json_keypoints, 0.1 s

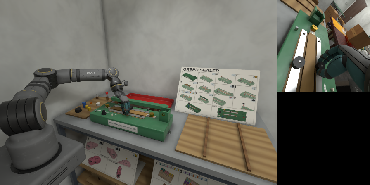R 454 -118 78, 0 -1 -100, -52 -85 0, 18, tips 8 23 104, 22 51 105, 5 56 106. Base. Camera -125 -499 437, 84 43 -34, 44 -90 -3
{"arm": {"points": [453.5, -117.6, 198.3, 463.4, -102.2, 78.2, 443.7, -134.3, 78.4], "thumb": [8.1, 23.3, 103.9], "index": [22.0, 51.5, 105.1], "middle": [4.8, 55.6, 105.6]}, "base": [0.0, 0.0, 0.000]}

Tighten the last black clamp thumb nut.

{"arm": {"points": [453.1, -117.8, 198.4, 463.5, -101.1, 78.3, 442.7, -135.2, 78.4], "thumb": [9.1, 22.3, 103.9], "index": [21.3, 52.7, 104.9], "middle": [4.8, 57.3, 105.4]}, "base": [-0.1, 0.2, 0.001]}
